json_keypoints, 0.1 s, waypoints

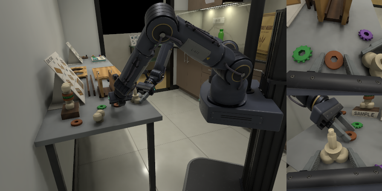R 511 122 839, 31 86 -41, 94 -33 0, 69. L 591 184 837, 51 -56 -65, -73 -68 0, 49. Base. Camera 138 950 1206, 34 -87 -36, -94 -35 -5
{"right": {"points": [473.9, 18.4, 888.4, 468.8, 136.3, 839.2, 552.3, 106.7, 839.2]}, "left": {"points": [529.2, 251.2, 915.2, 565.7, 161.1, 836.9, 616.2, 207.8, 836.9]}, "base": [0.0, 0.0, 0.000]}

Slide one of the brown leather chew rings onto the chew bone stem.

{"right": {"points": [472.3, 18.8, 888.3, 473.6, 135.2, 839.3, 547.5, 107.6, 839.3]}, "left": {"points": [528.5, 251.2, 914.9, 569.6, 164.4, 837.2, 612.4, 204.8, 837.0]}, "base": [0.0, 0.3, 0.000]}
